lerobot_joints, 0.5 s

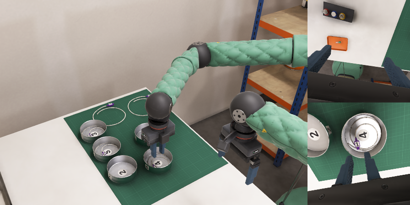R joints 77 45 -72 90 80 -98 -51, 869 -291 95, 0 1 -100, -100 -7 0, 24. L joints 96 26 -84 97 96 -98 71, 776 -14 235, 0 0 -100, 0 -100 0, 110. Torso joints 580. Camera 1314 444 953, -40 -70 -60, -87 49 1
{"right_j1.pos": 76.7, "right_j2.pos": 44.9, "right_j3.pos": -71.8, "right_j4.pos": 90.0, "right_j5.pos": 80.2, "right_j6.pos": -98.0, "right_j7.pos": -51.5, "right_grip.pos": 22, "left_j1.pos": 95.6, "left_j2.pos": 25.8, "left_j3.pos": -84.0, "left_j4.pos": 96.6, "left_j5.pos": 95.5, "left_j6.pos": -97.7, "left_j7.pos": 71.4, "left_grip.pos": 100, "t1.pos": 579.5}

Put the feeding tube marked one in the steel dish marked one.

{"right_j1.pos": 73.3, "right_j2.pos": 44.9, "right_j3.pos": -73.5, "right_j4.pos": 88.5, "right_j5.pos": 77.6, "right_j6.pos": -93.5, "right_j7.pos": -49.8, "right_grip.pos": 22, "left_j1.pos": 95.6, "left_j2.pos": 25.8, "left_j3.pos": -84.0, "left_j4.pos": 96.6, "left_j5.pos": 95.5, "left_j6.pos": -97.6, "left_j7.pos": 71.4, "left_grip.pos": 100, "t1.pos": 579.9}
